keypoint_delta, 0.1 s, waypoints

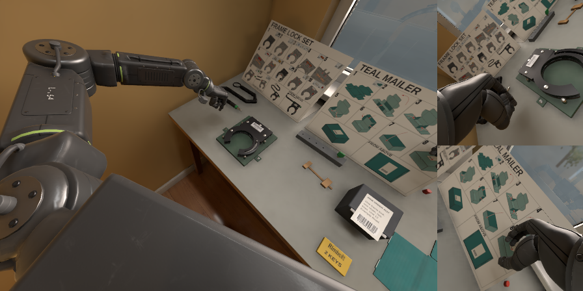R 648 417 217, -2 100 2, 39 -1 92, 30, tips 13 18 105, 20 61 105, 5 61 105, -8 34 55, -18 32 50. L 3 476 486, 0 100 0, -90 0 -44, 0, tips 17 -37 67, 15 -40 104, 5 -37 63, -8 -34 56, -19 -32 50. Base. Camera 1368, 0 84 54, 100 0 0

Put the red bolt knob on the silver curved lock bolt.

R593523452496499508511500489t500500500i500500501m500500500r500500499l500500500 L500500499500501501500501501t501500500i500500500m500500500r500501501l499500501 B500500500
